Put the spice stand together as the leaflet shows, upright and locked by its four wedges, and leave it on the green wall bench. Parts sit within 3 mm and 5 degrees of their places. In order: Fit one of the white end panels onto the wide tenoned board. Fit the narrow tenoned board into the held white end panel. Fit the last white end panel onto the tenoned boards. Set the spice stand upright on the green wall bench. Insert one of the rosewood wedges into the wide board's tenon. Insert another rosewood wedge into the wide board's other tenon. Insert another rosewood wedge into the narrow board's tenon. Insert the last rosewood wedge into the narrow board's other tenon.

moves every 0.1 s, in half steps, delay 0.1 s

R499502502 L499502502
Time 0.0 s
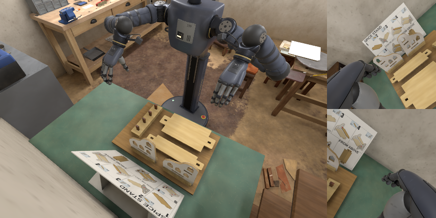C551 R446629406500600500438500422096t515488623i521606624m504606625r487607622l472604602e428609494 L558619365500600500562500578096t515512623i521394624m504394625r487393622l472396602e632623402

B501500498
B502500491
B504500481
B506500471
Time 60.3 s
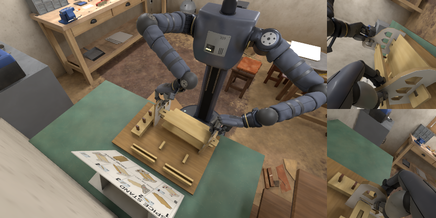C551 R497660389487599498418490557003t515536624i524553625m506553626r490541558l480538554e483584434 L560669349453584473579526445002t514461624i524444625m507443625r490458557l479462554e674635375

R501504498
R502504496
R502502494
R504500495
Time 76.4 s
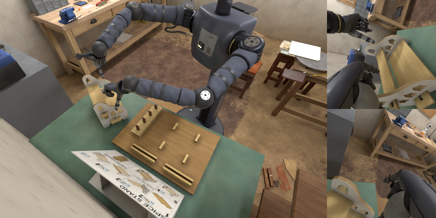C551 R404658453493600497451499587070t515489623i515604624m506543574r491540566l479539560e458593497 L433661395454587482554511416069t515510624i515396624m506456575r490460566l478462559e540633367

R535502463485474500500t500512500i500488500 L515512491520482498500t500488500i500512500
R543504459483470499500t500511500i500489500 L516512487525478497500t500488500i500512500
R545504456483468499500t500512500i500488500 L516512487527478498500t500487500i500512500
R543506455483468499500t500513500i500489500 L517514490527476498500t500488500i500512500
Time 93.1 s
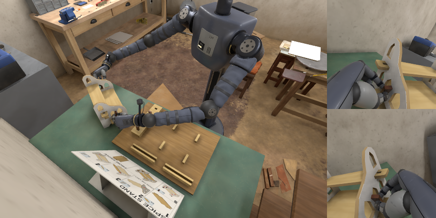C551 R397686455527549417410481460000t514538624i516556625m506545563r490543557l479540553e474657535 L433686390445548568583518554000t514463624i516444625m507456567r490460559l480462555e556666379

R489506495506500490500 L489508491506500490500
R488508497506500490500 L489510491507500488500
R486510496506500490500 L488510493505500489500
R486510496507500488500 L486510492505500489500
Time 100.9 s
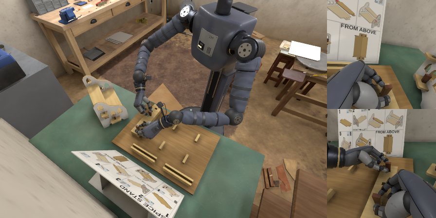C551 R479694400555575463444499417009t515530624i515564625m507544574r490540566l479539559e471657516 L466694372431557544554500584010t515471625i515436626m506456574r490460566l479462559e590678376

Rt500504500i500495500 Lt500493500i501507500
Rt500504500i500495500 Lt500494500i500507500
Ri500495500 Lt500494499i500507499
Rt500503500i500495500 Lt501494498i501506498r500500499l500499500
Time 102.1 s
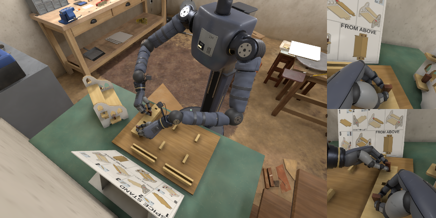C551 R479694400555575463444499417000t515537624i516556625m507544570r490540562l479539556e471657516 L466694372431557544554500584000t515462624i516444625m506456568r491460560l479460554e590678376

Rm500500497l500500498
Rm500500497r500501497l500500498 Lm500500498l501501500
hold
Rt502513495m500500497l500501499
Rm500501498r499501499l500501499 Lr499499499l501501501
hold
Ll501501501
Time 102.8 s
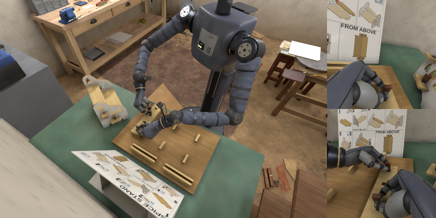C551 R479694400555575463444499417000t515537624i516556625m507544563r490541557l479541552e471657516 L466694372431557544554500584000t515462624i516444625m506456565r491460558l479461553e590678376

Rt502513496r500501499l500501499
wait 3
Rr500501500l501499501
hold
hold
Rl501499501
hold
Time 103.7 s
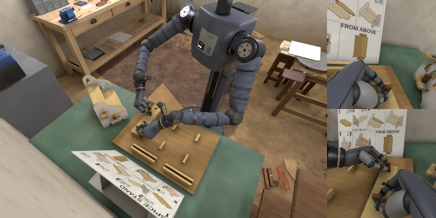C551 R479694400555575463444499417000t515537624i516556625m507545563r490543557l479540552e471657516 L466694372431557544554500584000t515462624i516444625m506456565r490459557l480462554e590678376

Rl501499501
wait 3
R496490498 L496490498
R496474498 L496476498
R496462498 L498464499
R496452500 L498456499e510490482
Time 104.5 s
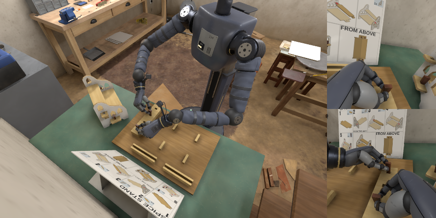C551 R479691400555575463444500417000t515537624i516556625m507545563r490543557l479540552e470656517 L465691372431557544554500584000t515462624i516444625m506456565r490459557l480462554e590678375

R494436504 L492440499500504500500e499484476
R488426512498502499500 L480430500498508499500e484476472
R473428534497506503500 L452436506495518496500
R454438559494510504500 L426448512492528494500
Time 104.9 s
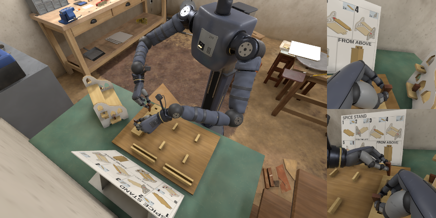C551 R478677401555574462443499418000t515537624i516556625m507545563r490543557l479540552e467651518 L464678372432558545556501583000t515462624i516444625m506456565r490459557l480462554e586674370

R433462572491510505500 L411456515490534498500
R421484575492510503500 L411460515490534504500
R417494574494510504500e510466591 L421468513491530516500
R417496574493512506500 L433474511493526523500
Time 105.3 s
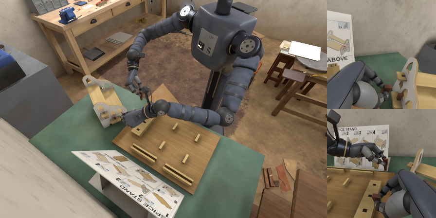C551 R465667415548574454437492422000t515537624i516556625m507545563r490543557l479540552e466645534 L448667376444562555573506568000t515462624i516444625m506456565r490459557l480462554e569662364

R417496574491512505500 L440480508495524528500
R416496576491512505500 L443482507496522531500
R414496577493512506500 L442492508495518528500
R415496575494512504500 L443500513496514524500
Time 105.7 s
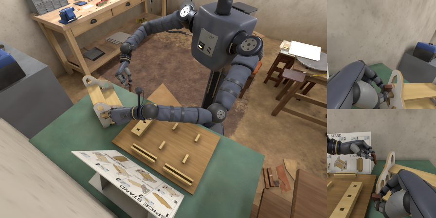C551 R447665431541573445431485429000t515537624i516556625m507545563r490543557l479540552e469640549 L435661379444554563582524553000t515462624i516444625m506456565r490459557l480462554e558656365

R415496575492512503500 L453514515498510514500
R416496576491510505500 L466524514498504506500
R417496574493510506500 L482520508
R414496570493512506500 L492512499
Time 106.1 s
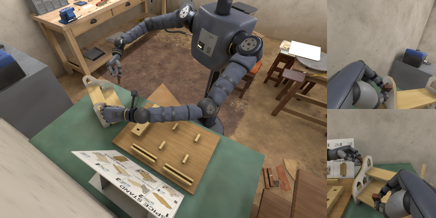C551 R429663448533571438426479436000t515537624i516556625m507545563r490543557l479540552e474638558 L426661383443548567582534546000t515462624i516444625m506456565r490459557l480462554e549656373

R408494559493514506500e510488522
R402490543493514506500e500496504
R394486514491514507500e486506477
R393488486491512507500
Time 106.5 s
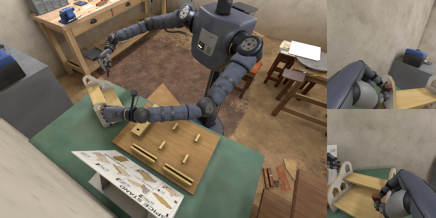C551 R410661461524569432421472445000t515537624i516556625m507545563r490543557l479540552e474638558 L426662384443548566582534546000t515462624i516444625m506456565r490459557l480462554e549656374

R402494465493512506500
R418504457496510505500
R452518460497508503500
R480526470
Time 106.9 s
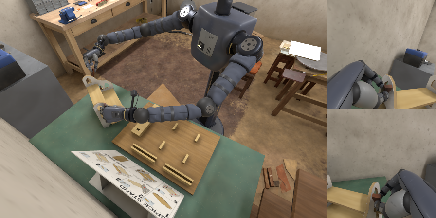C551 R390659456516565426419466452000t515537624i516556625m507545563r490543557l479540552e467642541 L426662384443548566582534546000t515462624i516444625m506456565r490459557l480462554e549656374

R494520484
R495510496
R496506498
hold
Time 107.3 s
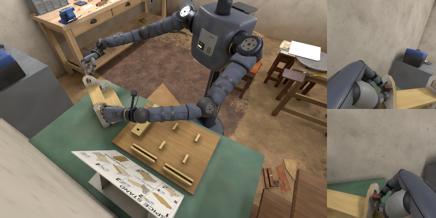C551 R388662452514565425418465454000t515537624i516556625m507545563r490543557l479540552e466644537 L426662384443548566582534546000t515462624i516444625m506456565r490459557l480462554e549656374

R494506498
R493508495500504500500 L491510496503496499500
R493512491499506497500 L486512496504494500500
R494516489497508497500 L486514498504492500500
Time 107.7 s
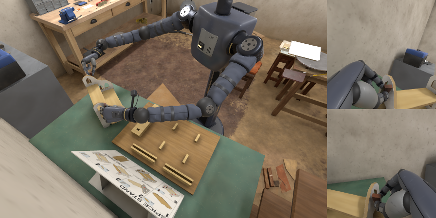C551 R388662451513565425418465455000t515537624i516556625m507545563r490543557l479540552e467644537 L426663384442548566581534547000t515462624i516444625m506456565r490459557l480462554e549656374

R494518489497508497500 L486516496505490498500
R495516491498506499500 L486518496
R494512498 L489518495503496499500
R497510501 L493514495
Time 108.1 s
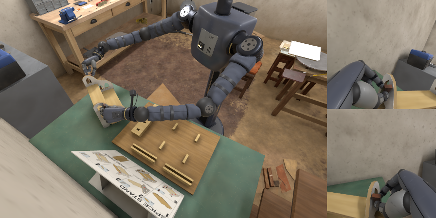C551 R388665449510563423415466460000t515537624i516556625m507545563r490543557l479540552e467645537 L424665384439547564579532552000t515462624i516444625m506456565r490459557l480462554e549657375

R501508503 L497512497
R501506503501500498500 L499512497
R499506502502500496500 L501510498
R496506500503500493500 L497508497502500496500
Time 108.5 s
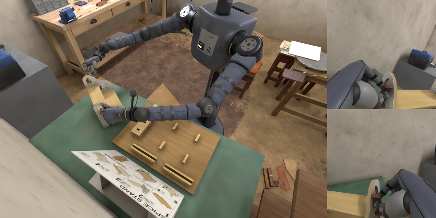C551 R389666450510563423414466461000t515537624i516556625m507545563r490543557l479540552e468646538 L424666385438546564578531554000t515462624i516444625m506456565r490459557l480462554e550658375

R490504498506500492500 L494508493504500495500
R488504497506500490500 L490508492505500493500
R489504495506500490500 L489508491506500490500
R488506497506500490500 L488506493505500489500
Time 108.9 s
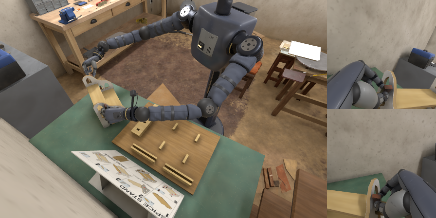C551 R388666450514565425413473460000t515537624i516556625m507545563r490543557l479540552e466644537 L425666385439547565579527555000t514462624i516444625m506456565r490459557l480462554e550657374

R488504497506500490500 L489506491505500489500
R486504496507500488500 L489506491506502490500
R487504495507500488500 L487506490506500490500
R487506495506500490500 L487506490505500489500
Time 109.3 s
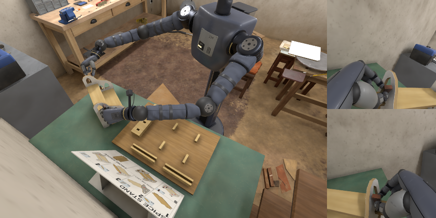C551 R387666449520567429411482458000t515537624i516556625m507545563r490543557l479540552e464641534 L424666384444548567581519555000t514462624i516444625m506456565r490459557l480462554e548654374

R486508496506500490500 L488506493505500489500
R486508496506500490500 L488508493506500490500
R487508495506502490500 L487508490506500490500
R484508496506502490500 L484508491506500490500
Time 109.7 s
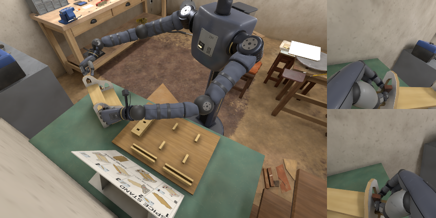C551 R386667449525569432410491458000t515537624i516556625m507545563r490543557l479540552e462638530 L423667384447550569582510556000t514462624i516444625m506456565r490459557l480462554e545651374

R484508496505500489500 L486508492505500489500
R487516495503500493500 L486508492505500489500
R489522495503500497500e501494518 L487510490506500490500
R493524497503500497500 L488518493
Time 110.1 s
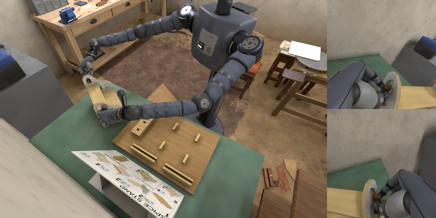C551 R385668448530569434409499458000t515537624i516556625m507545563r490543557l479540552e460636525 L421667383451551571583501556000t514462624i516444625m506456565r490459557l480462554e542648375

R493520497 L489526495502500496500
R491520496501500498500 L489526495
R491516496501500498500 L489520495
L490518494501500498500
